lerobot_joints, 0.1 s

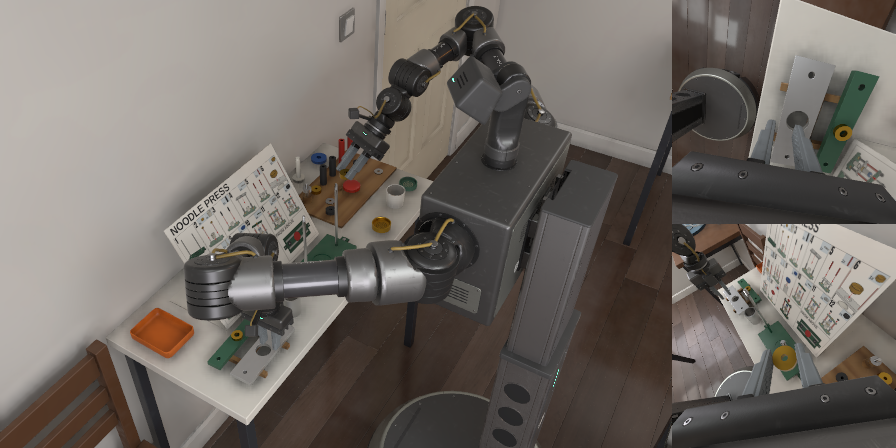R joints 108 49 -113 131 -32 -7 -78, 477 -127 261, 29 64 -71, 91 -41 0, 31. L joints 96 45 -123 121 -63 -10 75, 417 310 71, 0 0 -100, 100 4 0, 24. Torso joints 743. Base. Camera -260 1092 1322, 40 -64 -66, -85 -53 -1
{"right_j1.pos": 108.1, "right_j2.pos": 49.2, "right_j3.pos": -113.0, "right_j4.pos": 130.7, "right_j5.pos": -31.8, "right_j6.pos": -7.3, "right_j7.pos": -77.8, "right_grip.pos": 28, "left_j1.pos": 96.4, "left_j2.pos": 44.9, "left_j3.pos": -122.8, "left_j4.pos": 121.3, "left_j5.pos": -63.1, "left_j6.pos": -10.2, "left_j7.pos": 74.7, "left_grip.pos": 22, "t1.pos": 743.1, "forward.pos": 0.0, "left.pos": 0.0, "turn_left.pos": 0.0}

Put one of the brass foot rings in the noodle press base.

{"right_j1.pos": 107.9, "right_j2.pos": 48.6, "right_j3.pos": -112.8, "right_j4.pos": 130.3, "right_j5.pos": -31.7, "right_j6.pos": -7.5, "right_j7.pos": -77.6, "right_grip.pos": 16, "left_j1.pos": 96.4, "left_j2.pos": 44.9, "left_j3.pos": -122.8, "left_j4.pos": 121.3, "left_j5.pos": -63.1, "left_j6.pos": -10.2, "left_j7.pos": 74.7, "left_grip.pos": 22, "t1.pos": 743.2, "forward.pos": 0.0, "left.pos": 0.0, "turn_left.pos": 0.0}
